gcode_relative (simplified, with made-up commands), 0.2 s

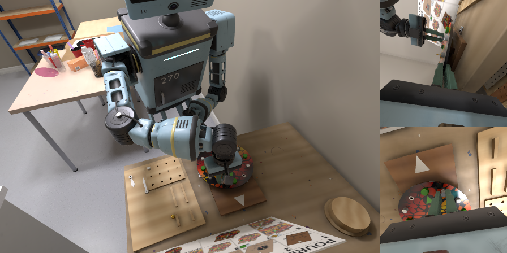R 584 -114 60, 0 0 -100, -26 -97 0, 12. L 413 -47 34, 100 -8 0, 0 -1 -100, 6. Base. Camera 873 -361 685, -65 33 -69, 51 85 -8

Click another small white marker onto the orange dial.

T1 G91 G1 X0.5 Y0.4 Z0.1 A0.0 B0.0 C0.0 S0.0
T2 G91 G1 X0.0 Y0.0 Z0.0 A0.0 B0.0 C0.0 S0.0
